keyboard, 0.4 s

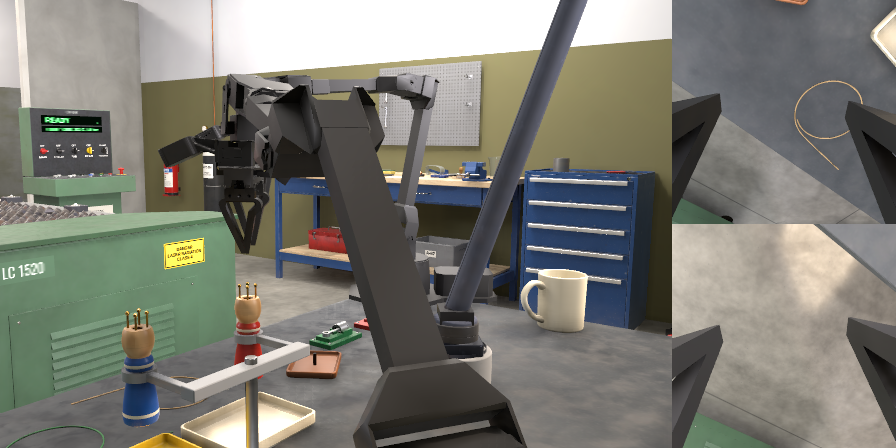R -143 114 1197, 4 100 -1, 0 -1 -100, 66. L -123 140 860, -1 100 -1, 1 -1 -100, 66. Camera 327, 0 13 99, 100 0 0

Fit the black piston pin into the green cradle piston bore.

R> e1 x6 L> f6 s2 k1
